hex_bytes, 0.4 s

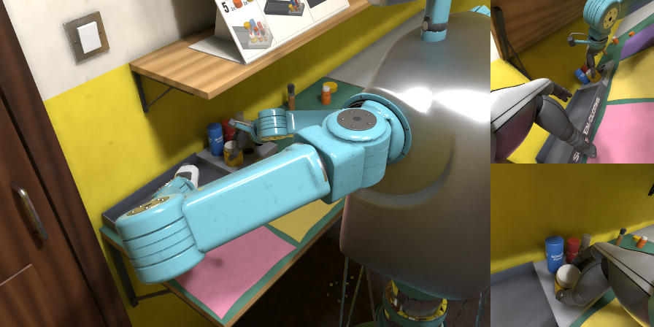R -98 740 1064, -57 82 8, 11 -2 99, 46, tips 16 15 124, 21 76 125, 4 75 125. L -180 696 817, -3 93 37, 9 37 -92, 96, tips 15 12 123, 21 -106 124, 4 -106 125. Base. Camera 813, -5 60 80, 100 9 0

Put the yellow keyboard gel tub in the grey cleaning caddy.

79B802894800800800AC1800800800800800800800800800800800800800800800000800800800800800800800800800800800800
